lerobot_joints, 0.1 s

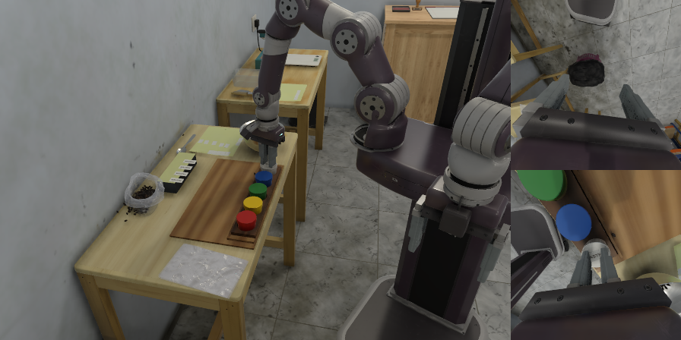R joints 87 30 28 108 1 14 89, 81 -521 63, 0 0 -100, 7 -100 0, 20. L joints -16 2 28 94 0 56 16, 403 90 280, 0 0 -100, 0 100 0, 94. Torso joints 623. Base. Camera 934 162 755, -63 -55 -55, -63 77 -4
{"right_j1.pos": 86.5, "right_j2.pos": 29.9, "right_j3.pos": 27.5, "right_j4.pos": 108.3, "right_j5.pos": 1.0, "right_j6.pos": 14.2, "right_j7.pos": 88.6, "right_grip.pos": 21, "left_j1.pos": -16.0, "left_j2.pos": 1.5, "left_j3.pos": 28.4, "left_j4.pos": 94.1, "left_j5.pos": 0.0, "left_j6.pos": 56.1, "left_j7.pos": 16.0, "left_grip.pos": 100, "t1.pos": 623.5, "forward.pos": 0.0, "left.pos": 0.0, "turn_left.pos": 0.0}

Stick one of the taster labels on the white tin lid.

{"right_j1.pos": 85.0, "right_j2.pos": 27.3, "right_j3.pos": 27.5, "right_j4.pos": 109.6, "right_j5.pos": -0.7, "right_j6.pos": 11.8, "right_j7.pos": 90.7, "right_grip.pos": 21, "left_j1.pos": -15.9, "left_j2.pos": 1.5, "left_j3.pos": 28.3, "left_j4.pos": 94.1, "left_j5.pos": 0.0, "left_j6.pos": 56.2, "left_j7.pos": 15.9, "left_grip.pos": 100, "t1.pos": 623.4, "forward.pos": -0.1, "left.pos": -0.2, "turn_left.pos": 0.0}
